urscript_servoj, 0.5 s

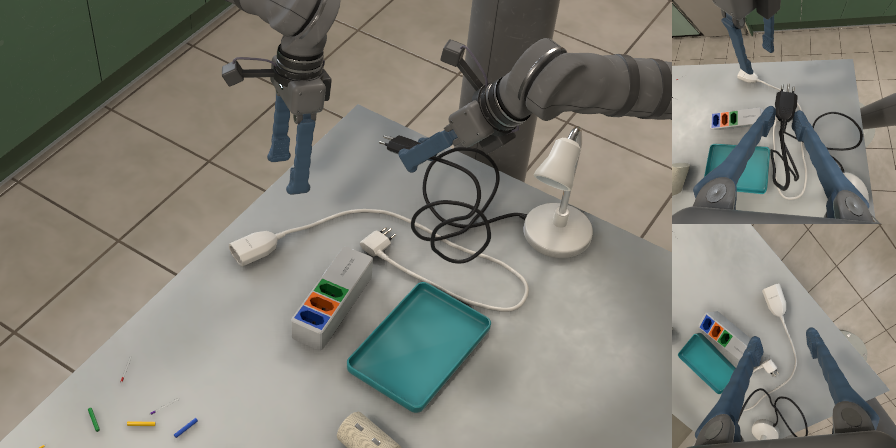R joints 70 49 -71 111 -150 114 73, 538 -240 130, 21 -4 -98, -78 -61 -14, 70. L joints 71 24 -66 91 -110 91 -85, 524 -51 199, -13 -61 -78, -89 42 -18, 27. Camera 1643 142 1269, -66 -18 -73, -28 96 1
servoj([1.2222, 0.8544, -1.2451, 1.9342, -2.6176, 1.9912, 1.2767]) # right
rq_move(112) # right
servoj([1.2322, 0.4239, -1.1442, 1.5865, -1.9182, 1.5902, -1.4849]) # left
rq_move(199) # left

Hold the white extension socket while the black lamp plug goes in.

servoj([1.2401, 0.8023, -1.4107, 1.7991, -2.6555, 1.8416, 1.1447]) # right
servoj([1.4458, 0.2559, -1.3382, 1.0557, -1.7750, 1.9304, -2.2191]) # left
rq_move(255) # left
